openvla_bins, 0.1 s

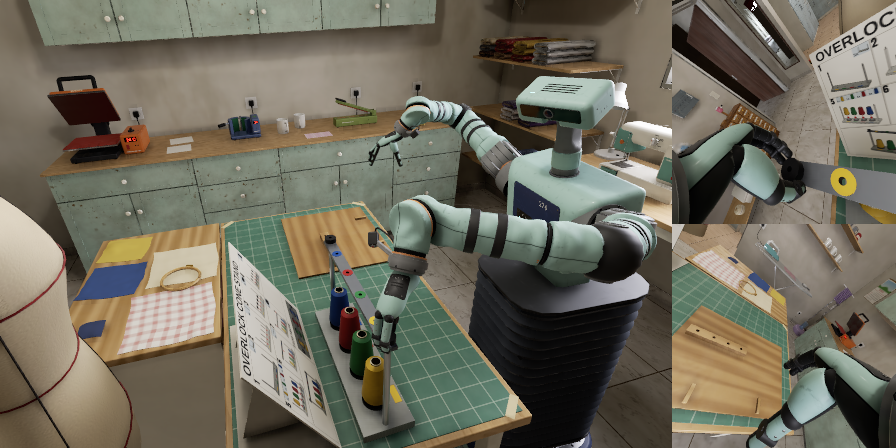R 171 -208 1332, 4 87 49, -97 -8 23, 81, tips 13 -10 103, 18 89 104, 3 90 105. L 89 190 661, 4 87 49, 42 -46 78, 31, tips 13 -18 104, 20 -61 105, 5 -62 105. Base. Camera 1607, -4 -88 -48

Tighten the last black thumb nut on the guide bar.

128 128 128 128 128 128 255 128 128 128 128 128 128 128 128 128 128 128 128 126 93 109 69 128 128 128 128 128 128 128 128 128 128 128 128
